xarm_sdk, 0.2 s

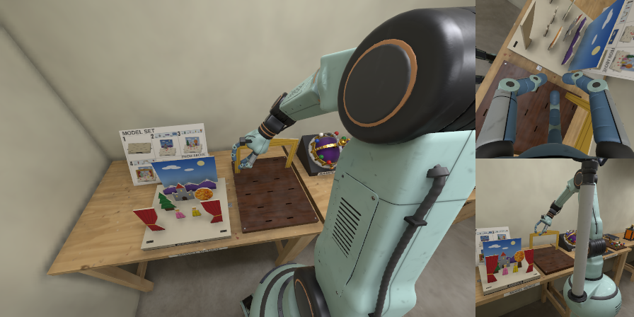R 434 1 260, 15 53 -84, 97 -26 2, 29, tips 0 -23 146, 19 12 147, -19 11 146. Base. Camera 43 178 700, 65 -28 -70, -39 -92 0
arm.set_servo_cartesian([433.8, 1.4, 259.5, 178.9, -33.2, 75.8])
arm.set_gripper_position(175)
arm.move_thumb(0.0, -22.6, 146.1)
arm.move_index(19.5, 11.6, 146.9)
arm.move_middle(-19.4, 11.3, 146.5)
base.move(0.0, 0.0, 0.0)

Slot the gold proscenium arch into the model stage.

arm.set_servo_cartesian([459.1, -46.4, 267.5, 178.7, -33.0, 75.9])
arm.move_thumb(0.0, -22.5, 146.0)
arm.move_index(19.6, 11.6, 146.8)
arm.move_middle(-19.5, 11.3, 146.5)
base.move(-0.1, 0.1, 0.0)
